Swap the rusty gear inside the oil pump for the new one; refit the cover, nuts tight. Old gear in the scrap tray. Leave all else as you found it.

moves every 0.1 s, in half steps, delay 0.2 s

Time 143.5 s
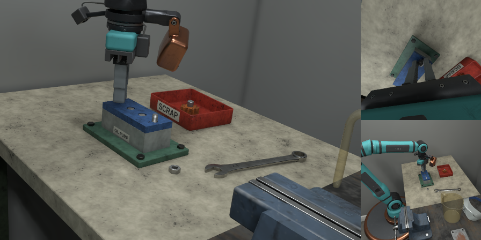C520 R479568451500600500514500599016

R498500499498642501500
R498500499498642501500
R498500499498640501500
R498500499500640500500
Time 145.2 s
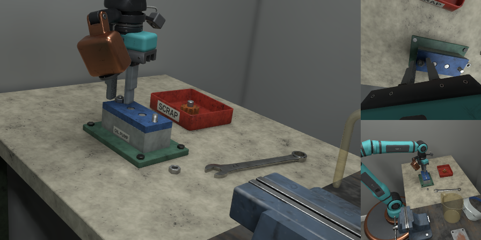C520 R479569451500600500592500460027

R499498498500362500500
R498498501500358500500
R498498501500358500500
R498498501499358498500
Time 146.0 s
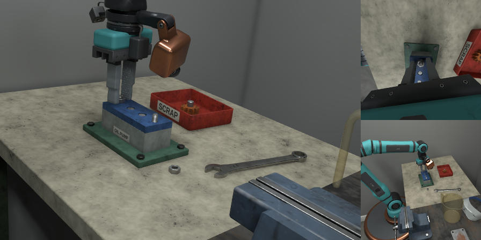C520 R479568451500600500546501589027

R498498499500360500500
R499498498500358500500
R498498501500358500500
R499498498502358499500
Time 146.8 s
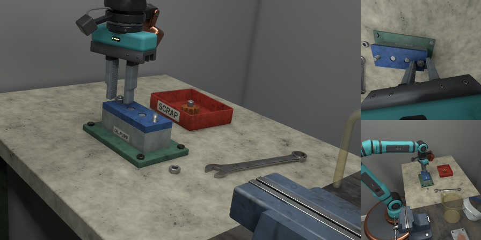C520 R479568451500600500408500539027

R499500498500392500500
R498498499500424500500
R498498499501458502500
hold
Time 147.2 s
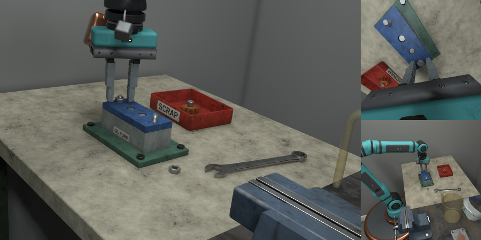C520 R479568451500600500407500463027

hold
hold
R499500498500504500473
R500500500500516500500
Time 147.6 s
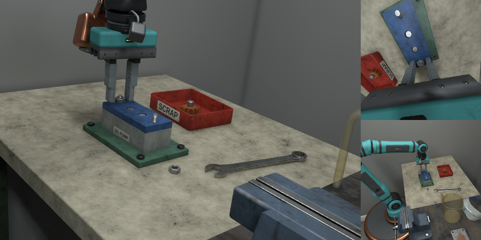C520 R479568451500600500416500446027

R499500498500538500500
R499500498500572500500
R499500498500604500500
R499500498500626500500
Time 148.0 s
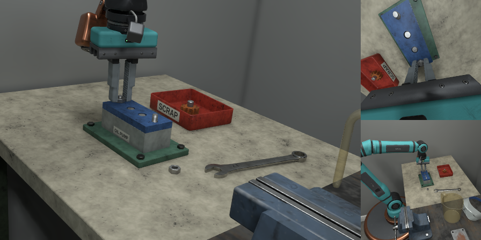C520 R479568451500600500412500453016

R499500498500634500500
R499500498500636500500
R499500498500636500500
R499500498498636501500
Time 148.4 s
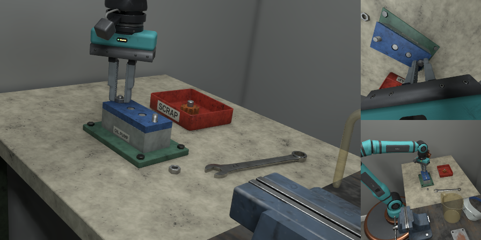C520 R479568451500600500401500517016

R498500499498638501500
R498500499498638501500
R498500499499636498500
R499500498499636498500
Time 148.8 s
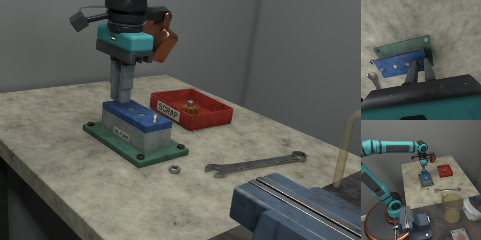C520 R479568451499600500451499587016

R499500498500636500500
R499500498500636500500
R498500499498636501500
R498500499498636501500
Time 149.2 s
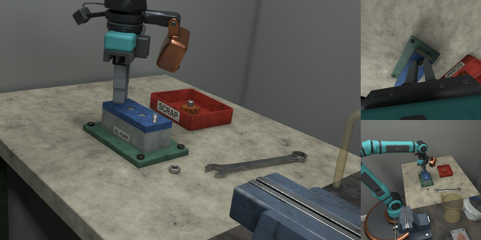C520 R479569451500600500519500598016

R498500499498638501500
R498500499500638500500
R499500498500632500500
R499500498500608500500
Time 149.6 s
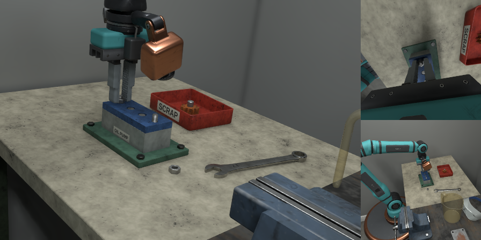C520 R479569451500600500583500555016

R499500498501580502500
R498500501501546502500
R498498501500522500500
hold
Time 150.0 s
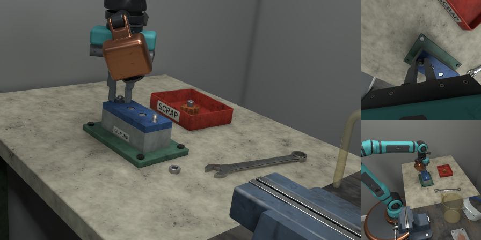C520 R479569451500600500599500489018

hold
hold
R500498500500500500512
hold
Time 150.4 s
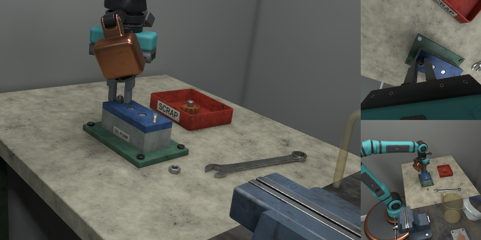C520 R479569451500600500599500483018

hold
hold
R498496499
R498484499500498500500
R499468496500490500500
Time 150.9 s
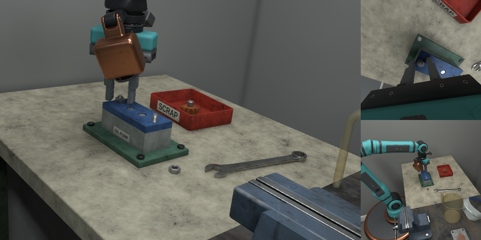C520 R479569451500600500599500483030

R506446490500456500500
R513432480500418500500
R527436463500392500500
R539454446500386500500
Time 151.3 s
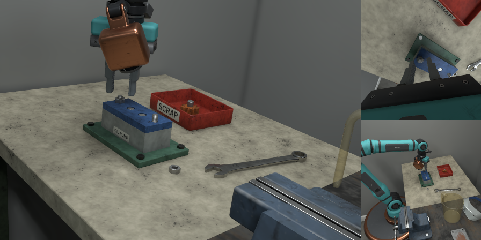C520 R480563451500600500600500496030

R549472430500390500500
R557486422500394500500
R562492416499398498500
R562498416499398498500
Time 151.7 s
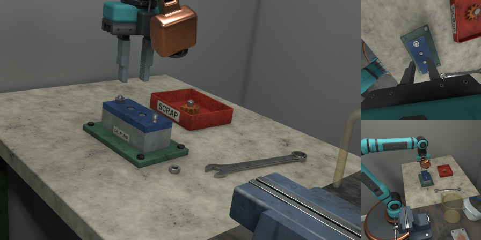C520 R487555440499600500577500563030

R562500416499398498500
R558504419499396498500
R554518427499394498500
R547540437499390498500
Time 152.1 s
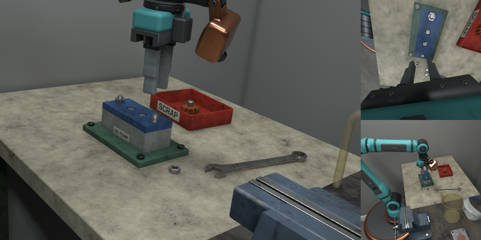C520 R497555428499600500536500593030

R539562447499384498500
R529584461499376498500
R518592474499374498500
R506582486499376498500
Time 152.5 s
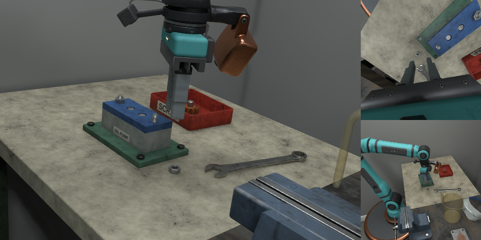C520 R505564417500600500464499593030

R502560493500394500500
R499534498500430500500
R499518498
hold
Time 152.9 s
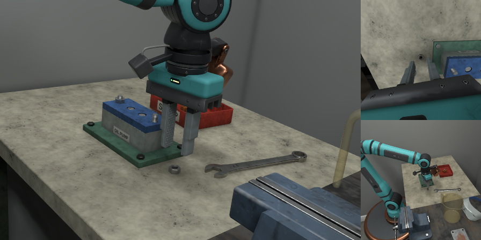C520 R506575416500600500418500557030

hold
hold
R498510501
R498522499
R498532499
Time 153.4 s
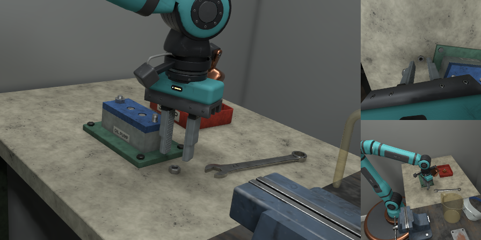C520 R506577416500600500413500550030

R499534498
R499526498
R500518500
hold
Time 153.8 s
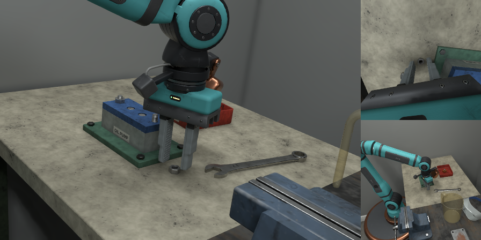C520 R506582416500600500413500550030

hold
hold
hold
R498498499500500500470
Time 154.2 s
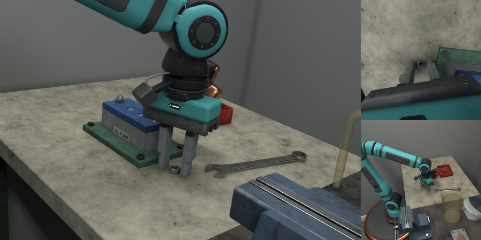C520 R506584416500600500413500550030

hold
hold
hold
R499490498500492500500
R499476498500480500500
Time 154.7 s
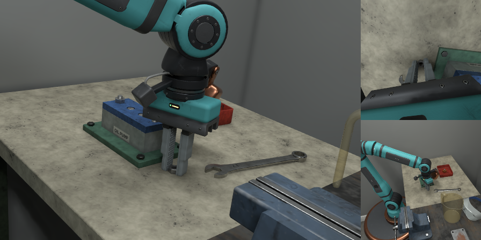C520 R506584416500600500413500550016

R500450500500450500500
R498420501500414500500
R494392508500382500500
R489376513500364500500
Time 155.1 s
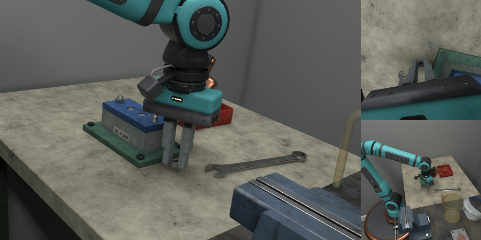C520 R506579416500600500406500535016

R482384526500360500500
R475410536500358500500
R466444549501358502500
R459472561501358502500
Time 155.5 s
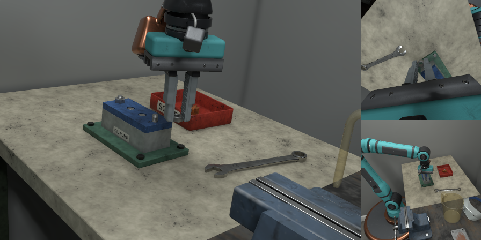C520 R504560418500600500408500460016

R460498563501358502500
R466522551500360500500
R478540531500364500500
R489548513500374500500
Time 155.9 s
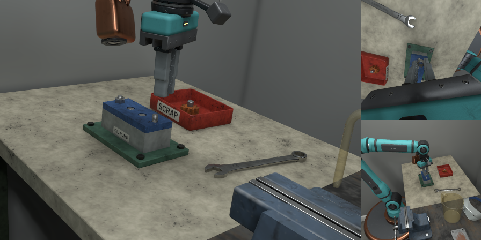C520 R498556428500600500467500405016

R495542505501400502500
R498528501500440500500
R498514501
hold
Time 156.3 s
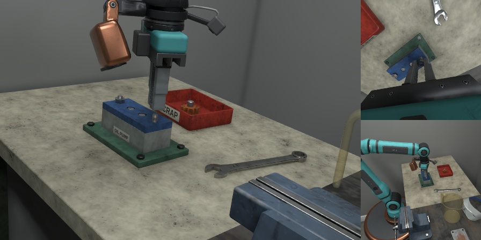C520 R496564431500600500538500408016

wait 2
R500500500
R502502499
R502508499
R499512498
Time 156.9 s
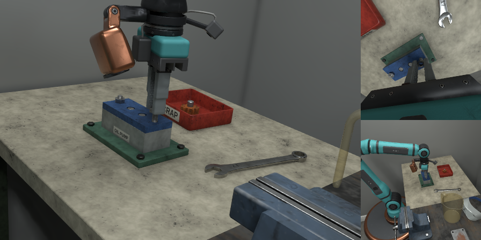C520 R496565431500600500541500409016

R499514498
R498512499500502500500
R500508500500516500500
R498504499500538500500
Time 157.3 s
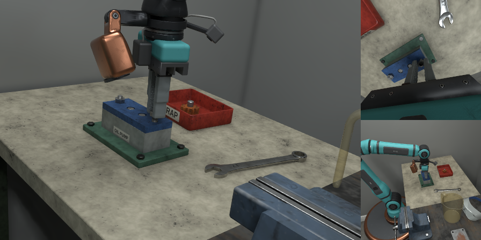C520 R496567431500600500540500409016

R499502498500574500500
R499502498500608500500
R499502498500632500500
R499502498500640500500
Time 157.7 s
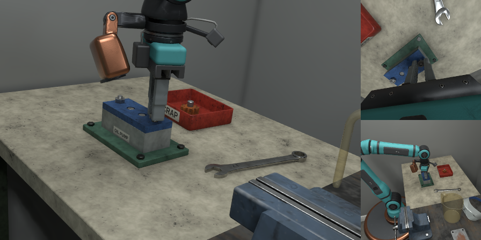C520 R496567431500600500523500403016

R499502498502642499500
R499502498502642499500
R499502498502644499500
R498502499500644500500
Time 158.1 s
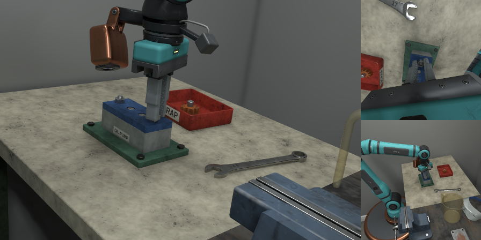C520 R496567431500600500449499414016

R498502499500644500500
R498502499500642500500
R498502499499642498500
R498502499499644498500
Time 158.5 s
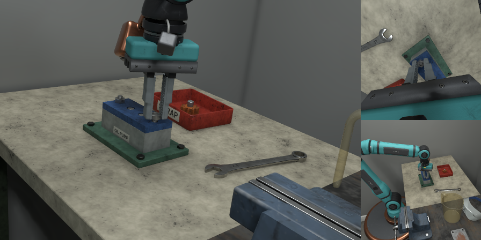C520 R496567431499600500402499480016

R498502499500644500500
R498502499500644500500
R498502499500642500500
R498502499500642500500
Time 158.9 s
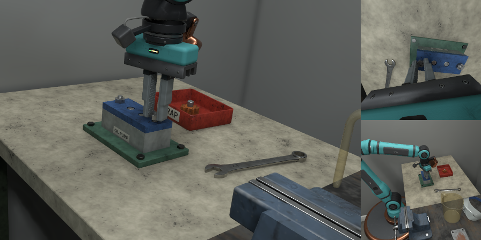C520 R496568431500600500419500558016

R498502499500644500500
R498502501500644500500
R498502501498644501500
R500500500498642501500
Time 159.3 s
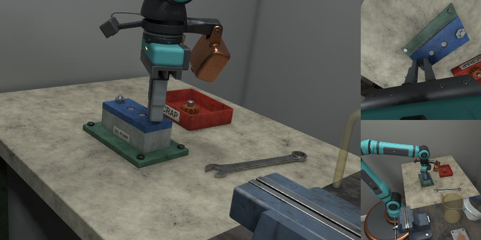C520 R496568431500600501498499600016

R500500500498642501500
R499500498500642500500
R499500498500644500500
R499500498500642500500
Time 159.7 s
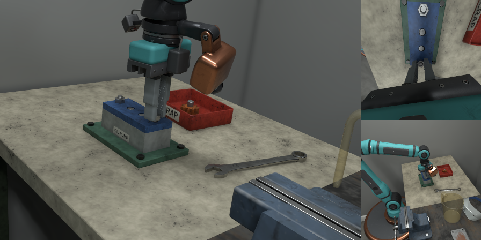C520 R496568431500600500565500576016

R499500498498642501500
R499500498501642502500
R499500498501642502500
R499500498500620500500
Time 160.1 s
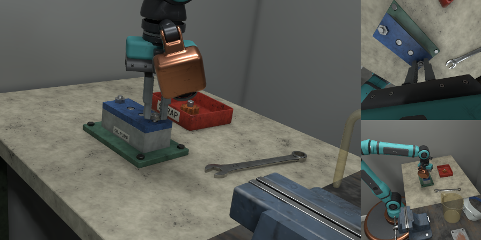C520 R496568431500600500600500504016

R499500498498592501500
R499500498500554500500
hold
R498500499500508500500
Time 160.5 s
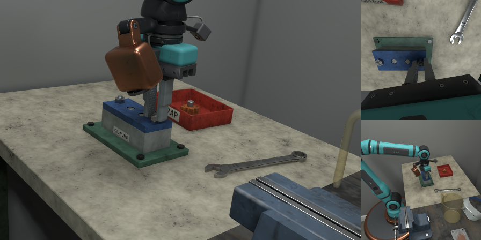C520 R496568431500600500574500433016

hold
hold
hold
R498500499501484502511
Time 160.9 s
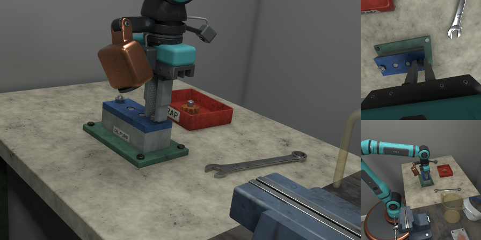C520 R496568431500600500569500428016

R498500499501462502500
R498500499500424500500
R499498498500392500500
R499498498500368500500
R499498498500360500500
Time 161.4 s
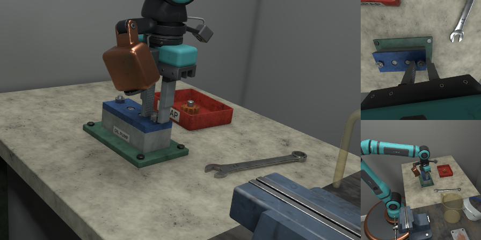C520 R496568431500600500581500442027

R499498498500358500500
R498498499500360500500
R498498499500360500500
R498498501502360499500
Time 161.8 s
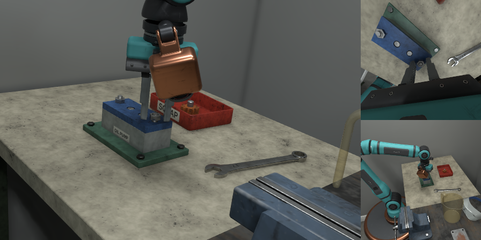C520 R496568431499600500597501526027

R500498500502358499500
R500498500502358499500
R499498498502358499500
R498498499500358500500
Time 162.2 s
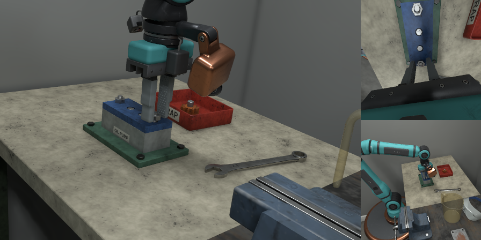C520 R496568431499600500556501583027

R498496499500358500500
R498496499500360500500
R499498498502360499500
R499498498502360499500
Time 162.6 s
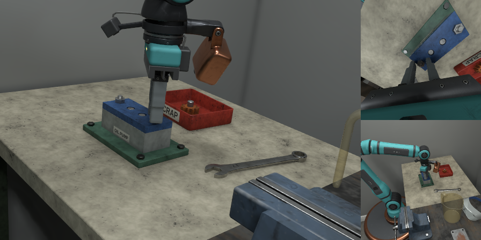C520 R496568431500600499467500594027

R499498498502358499500
R500498500500358500500
R500498500500358500500
R500498500500358500500
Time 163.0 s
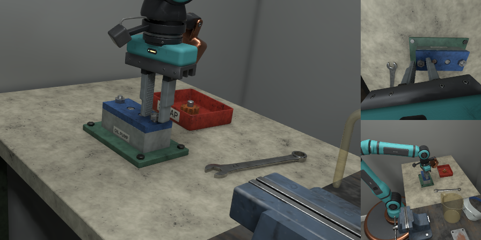C520 R496568431500600500413500550027

R499498498500360500500
R498498499500360500500
R498498499500360500500
R498498501500364500500
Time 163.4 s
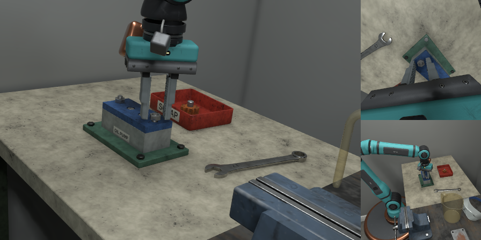C520 R496568431500600500408500460027

R500498500498388501500
R500498500498418501500
R499498498498454501500
hold
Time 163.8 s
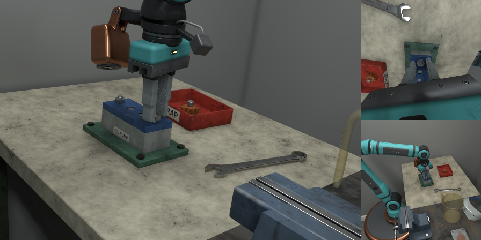C520 R496568431500600500454500411027

hold
hold
hold
R500500500500516500473
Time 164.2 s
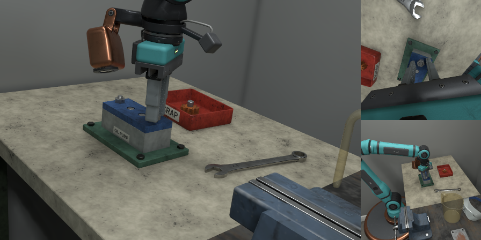C520 R496567431500600500472500404027

R500500500500538500500
R500500500500576500500
R498500499502608499500
R498500499502630499500
R498500499502640499500
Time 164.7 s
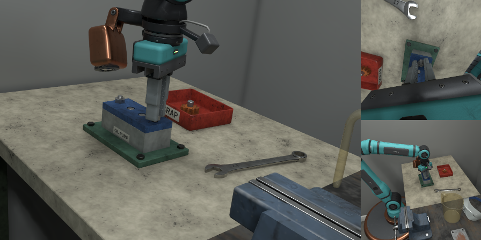C520 R496568431500600499448499414016

R498500499500642500500
R498500499500642500500
R499500498500640500500
R499500498500640500500
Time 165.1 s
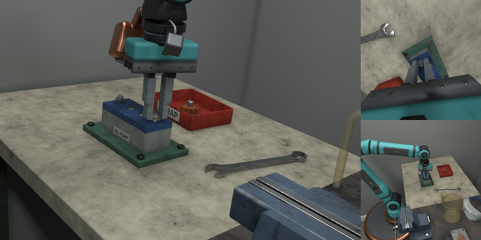C520 R496568431500600500405500468016

R499500498500642500500
R499500498500642500500
R499500498500642500500
R499500498500640500500
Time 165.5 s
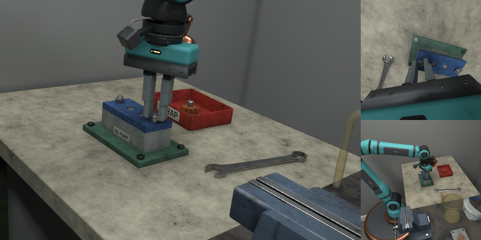C520 R496568431500600500412500547016

R499500498499640498500
R499500498499642498500
R499500498500642500500
R499500498500642500500
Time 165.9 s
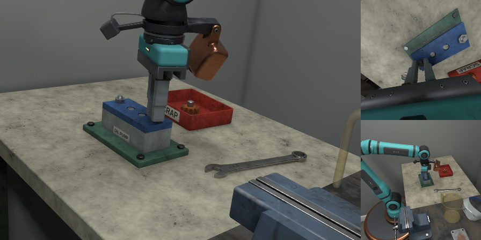C520 R496568431500600500475500597016

R499500498498640501500
R499500498498642501500
R499500498498642501500
R499500498500642500500
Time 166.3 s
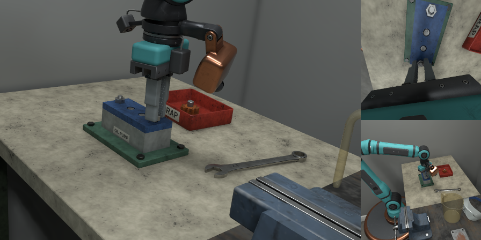C520 R496568431500600501554499584016

R499500498500640500500
R499500498500640500500
R499500498498640501500
R499500498501636502500
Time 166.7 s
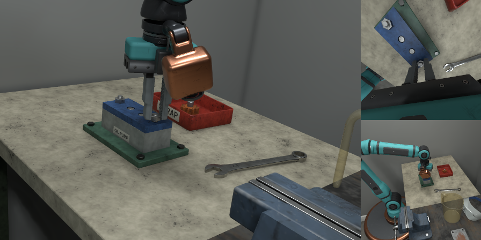C520 R496568431500600500598500518016

R499500498501612502500
R499500498500582500500
R499498498500546500500
hold
